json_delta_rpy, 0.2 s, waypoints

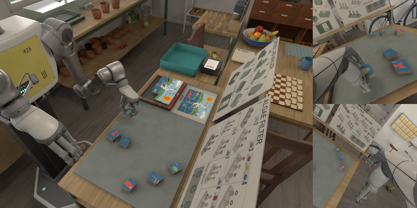R 486 -179 342, 0 0 -100, 100 0 0, 104, tips 9 -10 133, 25 112 135, 7 113 135, -11 113 131. L 434 219 72, 0 -28 -96, -100 1 -1, 24, tips 15 -22 122, 17 -76 123, 7 -49 68, -11 -47 60. Base. Camera 874 -339 835, -32 63 -70, 89 46 1

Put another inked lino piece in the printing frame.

{"right": {"position": {"x": -0.3, "y": -0.2, "z": 0.2}}, "left": {"position": {"x": 2.5, "y": 39.9, "z": 2.7}, "rotation": {"roll": 0.3, "pitch": 0.5, "yaw": -1.0}, "grip": 0.08, "thumb": {"thumb_x": 1.0, "thumb_y": -12.0, "thumb_z": -2.2}, "index": {"index_x": 2.0, "index_y": 11.2, "index_z": -3.7}, "middle": {"middle_x": 0.0, "middle_y": 0.7, "middle_z": 0.7}, "ring": {"ring_x": 0.0, "ring_y": -0.1, "ring_z": 0.0}}, "base": {"forward": 0.1, "left": -0.2, "turn_left": 0.0}}
